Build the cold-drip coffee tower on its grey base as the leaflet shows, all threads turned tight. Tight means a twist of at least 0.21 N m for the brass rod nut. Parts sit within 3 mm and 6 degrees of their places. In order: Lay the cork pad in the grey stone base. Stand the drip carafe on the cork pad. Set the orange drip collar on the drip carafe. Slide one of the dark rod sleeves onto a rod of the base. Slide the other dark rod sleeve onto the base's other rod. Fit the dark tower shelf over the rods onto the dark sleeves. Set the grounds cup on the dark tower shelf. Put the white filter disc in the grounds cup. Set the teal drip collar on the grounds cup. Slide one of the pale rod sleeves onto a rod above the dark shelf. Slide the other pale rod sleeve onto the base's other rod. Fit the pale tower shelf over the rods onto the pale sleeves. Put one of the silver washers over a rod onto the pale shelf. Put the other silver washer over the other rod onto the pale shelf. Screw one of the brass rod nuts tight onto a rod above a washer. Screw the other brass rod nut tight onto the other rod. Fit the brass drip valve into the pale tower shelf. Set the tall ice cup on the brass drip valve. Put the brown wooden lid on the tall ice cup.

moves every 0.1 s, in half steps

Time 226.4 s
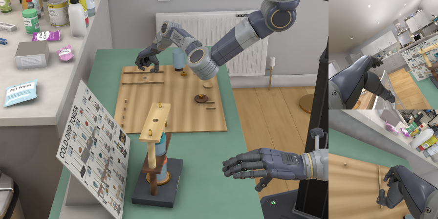C533 R472736684501600499412501548014t517526606i517567608m506544575r490540566l479539560e526685601 L537685451429569512570571508096t515512623i521394624m504394625r487393622l472396602e651680492

R482534598501506502500e490482595
R482536591503504501500e499482592
R486546576503504501500
R489550552
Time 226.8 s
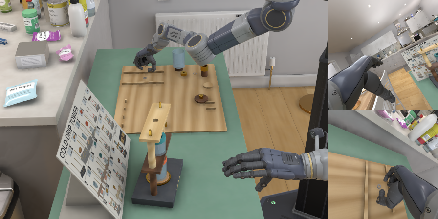C533 R469746702501600499414501551014t517526606i517567608m506544575r490540566l479539560e526682622 L537685451429569512570571508096t515512623i521394624m504394625r487393622l472396602e651680492

R494546527
R499532509
R500514500
hold
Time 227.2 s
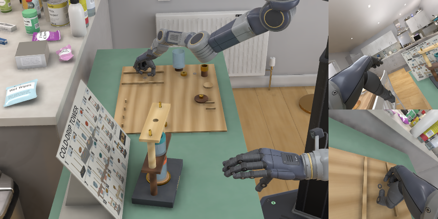C533 R468752705500600500414500551014t517526606i517567608m506544575r490540566l479539560e528682629 L537685451429569512570571509096t515512623i521394624m504394625r487393622l472396602e651680492

hold
hold
hold
R502508499
R501516497
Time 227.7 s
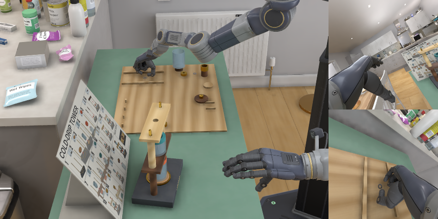C533 R468753704500600500414500551014t517526606i517567608m506544575r490540566l479539560e529683629 L537685451429569512570571508096t515512623i521394624m504394625r487393622l472396602e651680492

R502518499
R503514501
R503508501
hold
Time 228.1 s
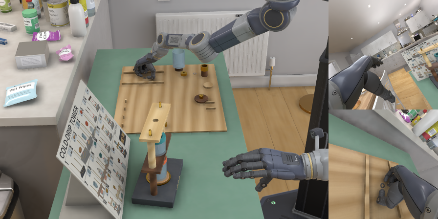C533 R468756704500600500414500551014t517526606i518567607m506544575r490540566l479539560e530683630 L538685451429569512570571508096t515512623i521394624m504394625r487393622l472396602e651680492

Ri500501501
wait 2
Rt501505500i500496501
R503502497
Ri500496500
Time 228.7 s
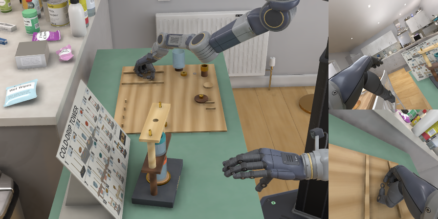C533 R468756704500600500414500551009t518530606i518564607m506544575r490540566l479539560e529683630 L537685451429569512570571509096t515512623i521394624m504394625r487393622l472396602e651680492

Rt500502500i500495500
hold
Rt500502500i500496501
Rt500503500i500496501
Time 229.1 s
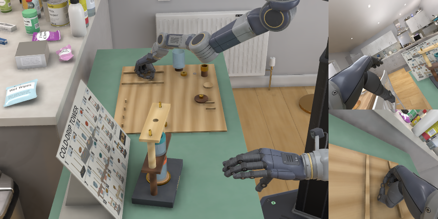C533 R468756704500600500414500551004t518532606i518560607m506544575r490540566l479539560e529683630 L538685451429569512570571509096t515512623i521394624m504394625r487393622l472396602e651680492

Rt500503500i500496500
R504502499i500498500
Rt500501499i500498499m500500499r500500499l500500499
Rt501503498i501496498m500500497r500500497l500500497
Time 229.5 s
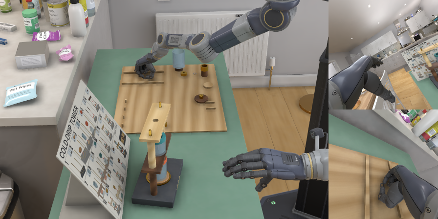C533 R468756704500600500414500551003t517533606i518558608m506544574r490540566l479539559e529683630 L537685451429569512570571509096t515512623i521394624m504394625r487393622l472396602e651680492

hold
Rm500500497r500500497l500500497
Rm500500497r500500497l500500498
Rm500500497r500500497l500500498
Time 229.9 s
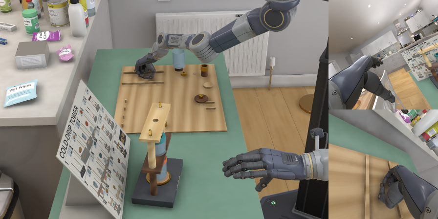C533 R468756704500600500414500551003t518533606i519558607m506544570r490540562l479540556e529683630 L538685451429569512570571509096t515512623i521394624m504394625r487393622l472396602e651680492

Rm500500497r500500497l501501498
hold
Rm500500497r500501498l500501498
hold
hold
Rm500501498r500501499l500500499
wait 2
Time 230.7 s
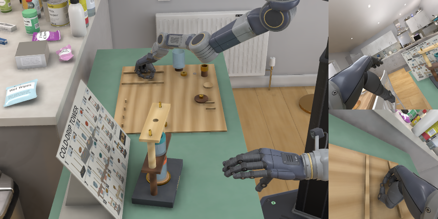C533 R468756704500600500414500551003t518533606i519558607m507545564r490541558l478541552e529683630 L537685451429569512570571509096t515512623i521394624m504394625r487393622l472396602e651680492

R503498497
R503494497
R502488499
R503476501
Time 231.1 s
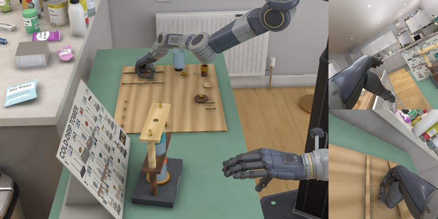C533 R468755704500600500414500551003t518533606i519558608m507545564r490542558l478541552e529683629 L537685451429569512570571509096t515512623i521394624m504394625r487393622l472396602e651680492

R503462501t500502499i500497499m500500501
R502456499m500499502r500500501l501500501
R502458499m500499503l501500502
R503470501r500500502e489486493
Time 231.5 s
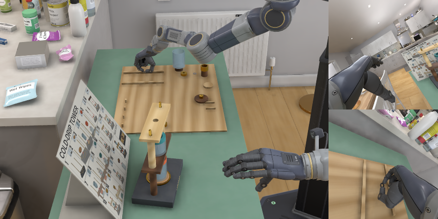C533 R468747704500600500414500551003t518533606i518558608m507544566r490542559l479541553e527682626 L537685451429569512570571509096t515512623i521394624m504394625r487393622l472396602e651680492

R503486501
hold
hold
R504490478500498500500
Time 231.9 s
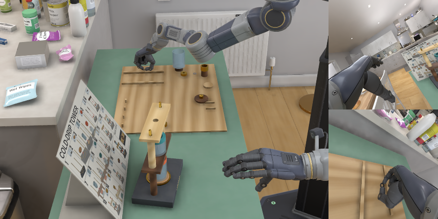C533 R468745704500600500414500551003t518533606i518558608m507544567r490542560l479541554e526681626 L537685451429569512570571508096t515512623i521394624m504394625r487393622l472396602e651680492

R506480452500494500500
R506470425500490500500
R509462407500488500500
R508460399498488501500m500500501
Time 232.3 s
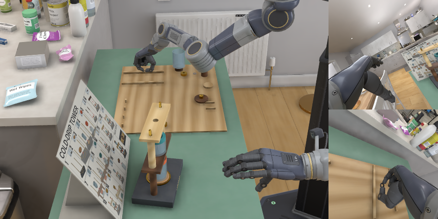C533 R469739689500600501411499545003t518533606i518558608m507544567r490542560l479541554e525684610 L537685451429569512570571509096t515512623i521394624m504394625r487393622l472396602e651680492

R509460401498488501500t500503498i501496498e507508414
R509460401499486498500t500504498m500501499r500500499e510504417
R508460399499486498500i501495498m500501498l500500499e517506421
R508460399497486499500r499501498e523506426
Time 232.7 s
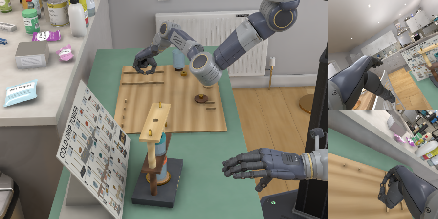C533 R470730667500600501407499536003t518533606i519558608m507544566r490542559l479541554e528687591 L537685451429569512570571508096t515512623i521394624m504394625r487393622l472396602e651680492

R508460399497486499500m500500498l500500499e526504429
R508460399497486499500l500500499e529502430
R508460399498488501500e532500434
R508458399498488501500e535498437
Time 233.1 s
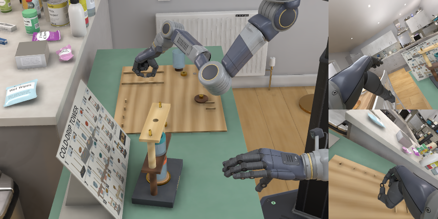C533 R472722644499600500404499527003t518533606i518558608m507544565r490542558l478541553e535687576 L537685451429569512570571509096t515512623i521394624m504394625r487393622l472396602e652680492

R508460399499486498500e536496441
R508460399499486498500e537494443
R508458399499486498500e536492447
R506458400497486499500e537490451
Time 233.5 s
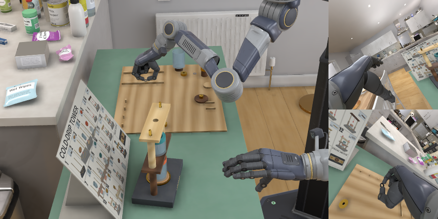C533 R473713622500600501401500517003t518533606i518558608m507544565r490542558l478541553e543687563 L537685451429569512570571509096t515512623i521394624m504394625r487393622l472396602e652680492

R506458400498486501500e538488453
R509460401500488500500e540488454
R509460401499488498500e539486458
R509458401500486500500e537484463
